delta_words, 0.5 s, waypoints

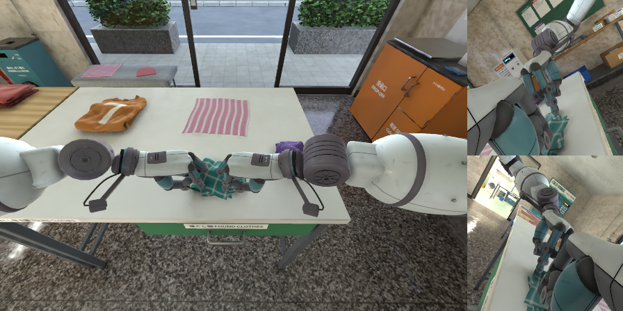R -15 426 269, -42 90 12, -87 -44 23, 0, tips 30 55 100, 26 61 154, 8 55 93. L -96 428 277, 43 90 11, -87 44 -23, 0, tips 30 -54 100, 26 -60 154, 9 -54 93. Base. Head 0 48. Camera 1271, 0 74 67, 100 0 0

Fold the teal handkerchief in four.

R left 4 down 8 near 1 tipaway 0t500500500i500499500m500500500 L right 5 down 8 near 10 tipaway 0t500500500i500501500m500500500 B500500500
